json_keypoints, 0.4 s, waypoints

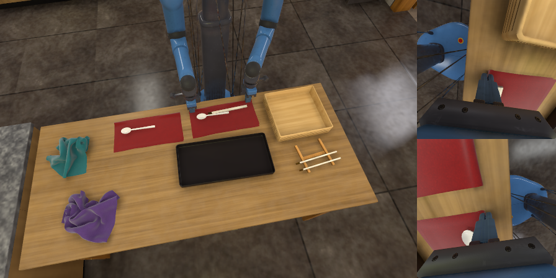R 289 -209 14, 0 0 -100, -100 0 0, 2. L 283 108 13, 7 0 -100, 100 0 7, 2. Base. Camera 1021 -232 1121, -44 6 -90, 18 98 -2
{"right": {"points": [288.2, -209.2, 133.7, 299.7, -209.4, 13.7, 277.8, -209.3, 13.6]}, "left": {"points": [274.5, 107.4, 133.1, 294.1, 107.6, 14.2, 272.2, 107.6, 12.6]}, "base": [0.0, 0.0, 0.000]}

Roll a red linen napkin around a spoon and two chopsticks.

{"right": {"points": [292.7, -210.2, 141.7, 304.2, -210.0, 21.7, 281.1, -210.1, 21.7]}, "left": {"points": [281.7, 107.9, 141.2, 300.7, 108.4, 22.1, 278.2, 108.5, 20.7]}, "base": [-0.1, -0.2, 0.000]}
